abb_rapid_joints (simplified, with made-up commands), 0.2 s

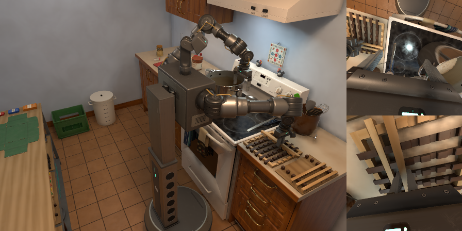R joints 93 34 -122 82 -60 6 50, 570 -336 955, 0 0 -100, -100 2 0, 15. L joints 142 -8 -125 96 -40 47 -160, 457 -30 1271, 0 0 -100, 0 100 0, 110. Torso joints 867. Base. Camera -607 -1103 2000, 39 74 -55, 88 -47 -1
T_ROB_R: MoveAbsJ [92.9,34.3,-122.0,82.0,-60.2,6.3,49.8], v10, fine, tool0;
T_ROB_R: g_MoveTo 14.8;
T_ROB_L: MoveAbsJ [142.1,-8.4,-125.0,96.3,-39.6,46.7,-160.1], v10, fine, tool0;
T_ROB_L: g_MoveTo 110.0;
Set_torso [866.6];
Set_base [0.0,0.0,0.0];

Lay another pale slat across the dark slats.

T_ROB_R: MoveAbsJ [92.5,34.3,-122.1,81.5,-59.9,6.3,49.5], v20, fine, tool0;
T_ROB_R: g_MoveTo 0.0;
Set_base [0.1,0.0,0.0];
